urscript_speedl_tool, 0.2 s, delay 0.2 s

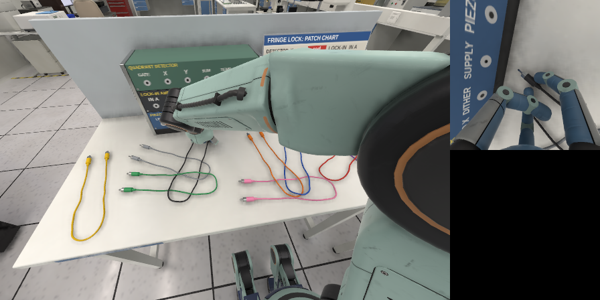R -67 392 417, 11 81 57, -12 58 -80, 32, tips 0 28 101, 18 15 149, -14 16 148. Base. Head -9 49. Camera 1276, 0 75 66, 100 0 0

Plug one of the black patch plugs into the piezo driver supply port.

speedl(in_tool([0.000, 0.003, 0.011, -0.05, -0.03, -0.01]), a=5)
rq_move(220)
set_thumb([0.000, 0.000, 0.000])
set_index([-0.024, -0.044, -0.029])
set_middle([0.003, -0.033, -0.018])
set_base([0.000, 0.000, 0.00])
set_head([0.00, 0.00])
